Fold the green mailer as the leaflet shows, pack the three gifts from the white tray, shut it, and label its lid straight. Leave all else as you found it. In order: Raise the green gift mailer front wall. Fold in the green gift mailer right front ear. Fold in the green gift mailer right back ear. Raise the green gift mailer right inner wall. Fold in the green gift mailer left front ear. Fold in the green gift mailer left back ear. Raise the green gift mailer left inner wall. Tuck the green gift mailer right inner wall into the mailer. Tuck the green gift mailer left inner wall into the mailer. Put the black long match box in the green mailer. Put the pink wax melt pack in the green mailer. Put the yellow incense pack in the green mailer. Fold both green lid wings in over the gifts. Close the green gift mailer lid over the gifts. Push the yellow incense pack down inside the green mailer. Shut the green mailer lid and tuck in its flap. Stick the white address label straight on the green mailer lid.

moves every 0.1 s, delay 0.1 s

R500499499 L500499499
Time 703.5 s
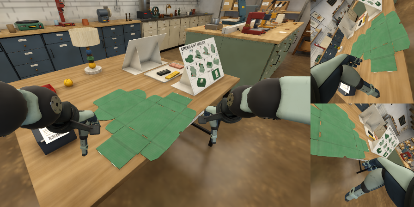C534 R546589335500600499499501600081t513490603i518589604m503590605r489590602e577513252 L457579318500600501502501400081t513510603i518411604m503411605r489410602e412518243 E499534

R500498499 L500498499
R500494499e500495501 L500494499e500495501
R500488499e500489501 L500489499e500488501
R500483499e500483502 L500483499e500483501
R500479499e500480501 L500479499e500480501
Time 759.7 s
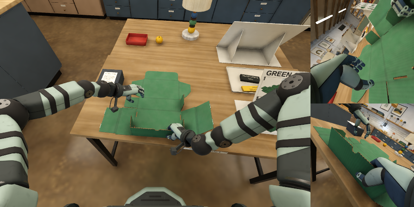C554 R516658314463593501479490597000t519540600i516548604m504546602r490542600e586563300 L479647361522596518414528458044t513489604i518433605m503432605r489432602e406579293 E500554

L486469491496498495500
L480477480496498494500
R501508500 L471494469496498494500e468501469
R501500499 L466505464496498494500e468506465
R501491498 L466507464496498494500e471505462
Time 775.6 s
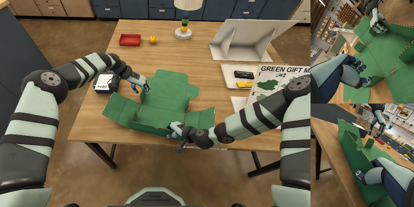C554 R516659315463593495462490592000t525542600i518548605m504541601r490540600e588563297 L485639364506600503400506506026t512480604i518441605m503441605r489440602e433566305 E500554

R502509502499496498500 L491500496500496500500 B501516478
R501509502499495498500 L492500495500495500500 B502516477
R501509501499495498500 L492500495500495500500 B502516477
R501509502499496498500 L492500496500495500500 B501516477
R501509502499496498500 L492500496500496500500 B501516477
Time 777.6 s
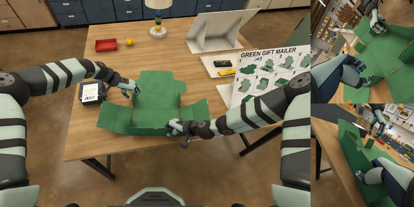C554 R516659317465593487444490582000t525542600i518548605m504541601r490540600e588561298 L475639358506600504401507486026t512480604i518441605m503441605r489440602e417562299 E500554

L502523512500506500500
L502520510500505499500t500496499m500501500
L502512505501504499500t501485496i500509498m500504499
Lt500500501i500501500m500501500
Lt501493498i500505498m500503499
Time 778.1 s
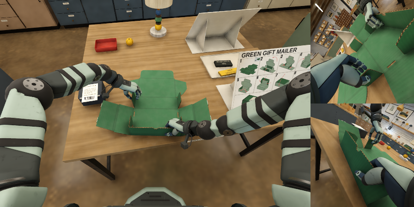C554 R516659316464593488444489582000t524542600i518549605m504541601r490540600e588560297 L476648362507600503400508495014t513473603i518447605m503445605r489445602e426570302 E500554

Lt502486495i499509497m500506499r500506500
Lt503474487i499516494m500509497
Lt503475486i499515494m501509497r500505500
Lt503477486i499517492m501508497r501506498
Rt495522486m500499499 Li500518492r501507497
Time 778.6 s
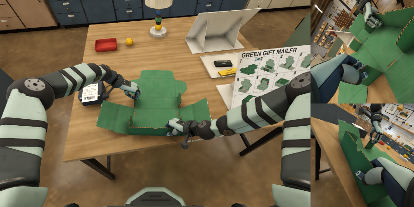C554 R516659316464593488444489582000t524542600i518549605m504541602r490540600e588560297 L476648362508600504400508495000t513462601i516453603m504451603r489450603e426570302 E500554

Lt504477486i500519491m500508497r501507497
Lt504475486m500509497r501506498
Lt504475485
L499500498501499501500
L499499494507499500500
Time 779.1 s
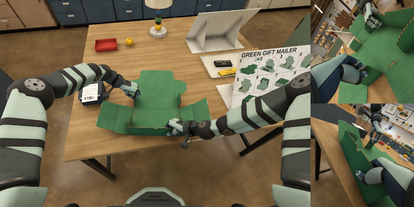C554 R516659316464593488444489582000t524542600i518549605m504541601r490540600e588560297 L476648362507600504400507495000t514463601i518454604m504453604r490451603e425570302 E500554

L499498489515500500500
L500497485519500500500
L500497485519500500500
L501498486519500499500
L501499486519500499500e476503486
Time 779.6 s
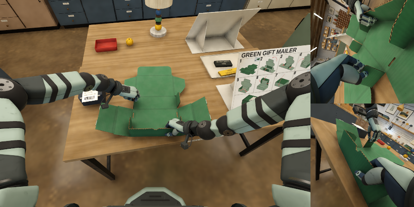C554 R516659316464593488444490582000t524542600i518549605m504541601r490540600e588560297 L476647358507595531400509497000t514463601i518454604m504453605r490451603e414565297 E500554

L501500485519500500500e479506487
L501501485519500500500e482507488
L501503485519500500500e484512489
Rt495523485m500499500 L501504485519501500500
L501505486519501499500i498519490m500509494r500507497
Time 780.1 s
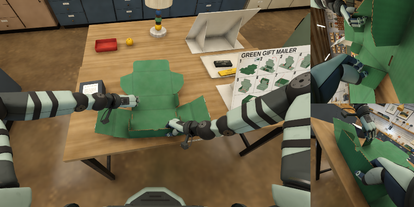C554 R516659316464593487444490582000t524541600i518548605m504542601r490540600e588560297 L476647352508577564400509500000t514463601i518454604m504453605r490451603e402569289 E500554

L501506485517500500500
L499508484509499502500
L498511483501498504500
L497514483495498505500
L497518484491498506500
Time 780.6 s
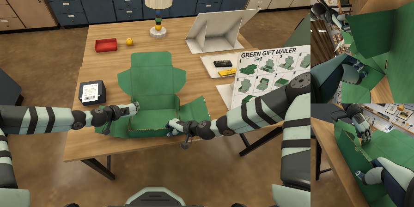C554 R516659317464593488444489582000t524541600i518549605m504542602r490540600e588561297 L475649346504567574400507500000t513463601i518454604m504453604r489452602e399573286 E500554

L498520487488498506500t505475485i498520489m500508496r501504499
L499521491485498505500
L502521494484498504500
L504519497485498503500t505477487i499523487
L502513499489499502500
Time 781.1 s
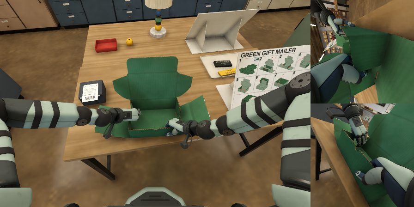C554 R516659317464593488444489582000t524541600i518549605m504542602r490540600e588561298 L477657341497582557400499496000t516460600i517452605m503455603r490456601e404570291 E500554

L500508500t502479488m501506497r500503499
hold
Lt500479487m501504498
L498506499500500501500
Rt496523484 L495505498506500501500
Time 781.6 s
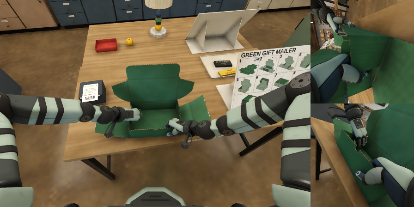C554 R516659317464593488444489582000t524541600i518549605m504542602r490540600e588561298 L477657340496584554400498496000t517461601i517452605m504455602r490458600e405569292 E500554

L492505496512500502500t499479488i499525486r500502500e490514493
L491506495514500502500
L491506496514500502500m500506498r501504498
L493506498513500502500
L496507498511500501500
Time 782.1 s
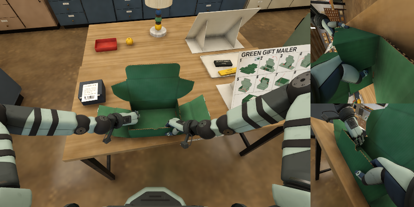C554 R516658317464593488444489582000t524542600i518549605m503542602r490540600e588560297 L475656339495569572400498496000t515461601i517452605m503453604r489456602e400575288 E500554

L497508499507500501500
Lt500479488m501507496r501508496
Lt502476485i499520490r501506497
hold
hold
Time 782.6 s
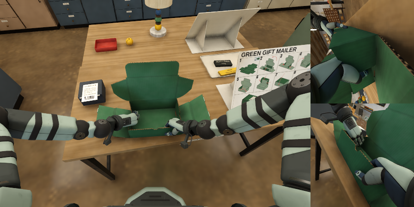C554 R516658317464593488444489582000t524542600i518549605m503542602r490540600e588560297 L474656339495566575400498495000t516461601i518452605m504453604r490456602e400576288 E500554

L496509498503500501500
Rt498519488i499481491
R500500499t498509496i499492497m500499500
R500499500t500499500i501500500m500501500
R500497500i502501500r500501500
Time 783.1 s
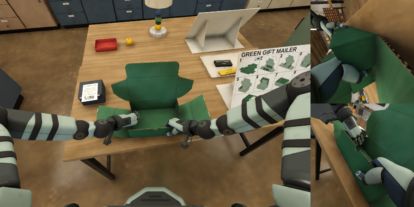C554 R516658317465593488444490582000t525541600i517550605m503543602r490540600e588560297 L474656339495566575400498495000t516461601i519452605m504453604r490455602e400576287 E500554

R500496499m500501500r500502500
R500495499t499500500i500500499m500501500
R500495499t499498500i500501500m500503500r500503500 L497509499
R499496499t497491502i500505500m500507501r500508501
Rt493484503i500509500m500512502r500514502
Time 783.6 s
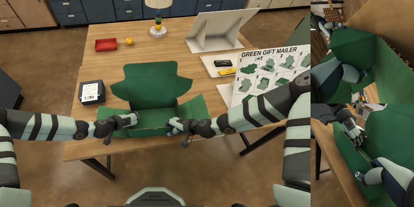C554 R516656317465593487444490582000t524537601i518554606m503547602r490545600e588558297 L474656339495566575400498495000t516461601i519452605m504454604r490456602e400576287 E500554

Rt491481503i500513499m500514502r499516502
R500499500t492485502i500508500m500512502r500511501
R500486500t495490501i500503500r500508500
R499469500i500499500r500505500
R499459499t498497500
